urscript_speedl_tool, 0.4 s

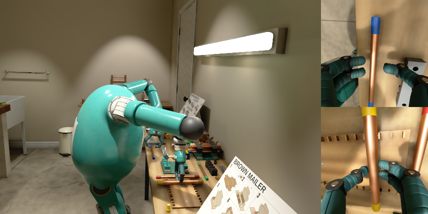R 118 578 1119, 2 98 -22, -11 22 97, 19, tips 0 -20 146, 12 16 147, -12 15 147. L -34 583 1581, -16 99 -2, 98 16 11, 30, tips 0 24 129, 12 -23 131, -12 -23 131. Base. Camera 607, 1 19 98, 100 -3 0

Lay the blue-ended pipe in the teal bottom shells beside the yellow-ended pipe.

speedl(in_tool([0.000, 0.002, -0.044, 0.00, 0.00, 0.00]), a=5) # right
rq_move(254) # right
set_thumb([0.000, 0.055, -0.026]) # right
set_index([0.000, -0.043, -0.020]) # right
set_middle([0.000, -0.039, -0.017]) # right
speedl(in_tool([0.000, 0.000, 0.000, 0.00, 0.00, 0.00]), a=5) # left
rq_move(195) # left
set_thumb([0.000, 0.000, 0.000]) # left
set_index([0.000, 0.000, 0.000]) # left
set_middle([0.000, 0.000, 0.000]) # left
set_base([0.000, 0.000, 0.000])
